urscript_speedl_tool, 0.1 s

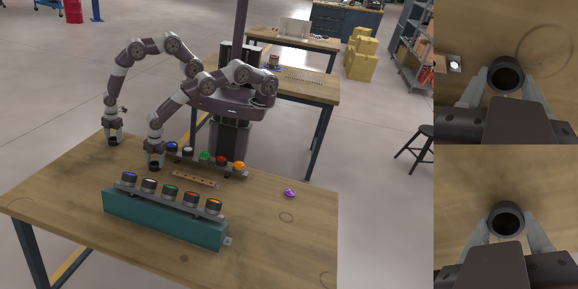R -455 870 1372, 0 100 0, -94 0 33, 59. L -209 870 1185, 0 100 0, -94 0 34, 58. Base. Camera 1752, 5 53 85, 100 -10 0

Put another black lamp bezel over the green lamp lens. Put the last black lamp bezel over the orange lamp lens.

speedl(in_tool([0.000, -0.009, -0.028, 0.00, 0.00, 0.00]), a=5) # right
rq_move(123) # right
speedl(in_tool([-0.002, -0.014, -0.030, 0.00, 0.00, 0.00]), a=5) # left
rq_move(124) # left
set_base([0.000, 0.000, 0.00])
